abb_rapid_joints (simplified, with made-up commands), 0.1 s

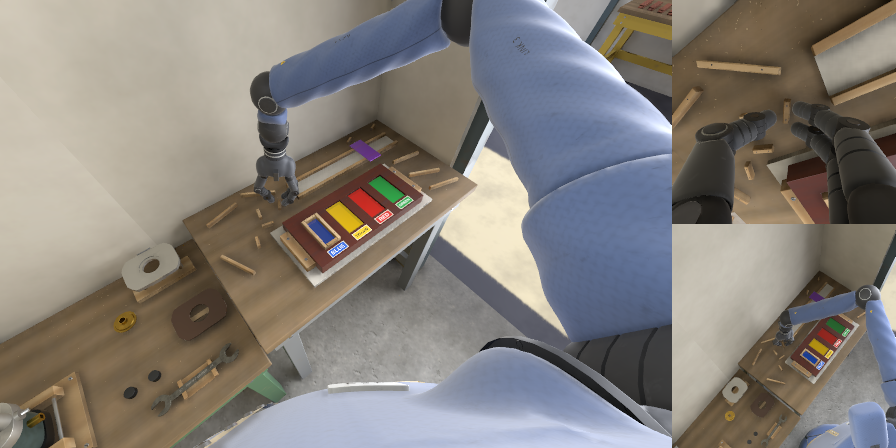R joints 97 17 -119 93 -56 6 -99, 784 23 43, 1 12 -99, -9 -99 -12, 19, tips 0 -21 176, 15 20 178, -15 21 178. Torso joints 796. Base. Head -13 53. Camera 131 -20 743, 58 -13 -80, -23 -97 0
MoveAbsJ [97.0,17.0,-118.6,92.8,-56.4,6.3,-98.7], v10, fine, tool0;
g_MoveTo 19.4;
Set_thumb [0.0,-21.5,176.1];
Set_index [15.2,20.2,178.2];
Set_middle [-15.2,20.5,177.9];
Set_torso [796.0];
Set_base [0.0,0.0,0.0];
Set_head [-13.0,53.1];

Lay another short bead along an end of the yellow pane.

MoveAbsJ [95.8,16.8,-119.0,92.1,-55.7,5.4,-99.2], v150, fine, tool0;
Set_thumb [0.0,-21.6,176.1];
Set_index [15.2,20.1,178.2];
Set_middle [-15.2,20.7,177.8];
Set_head [-13.1,52.9];
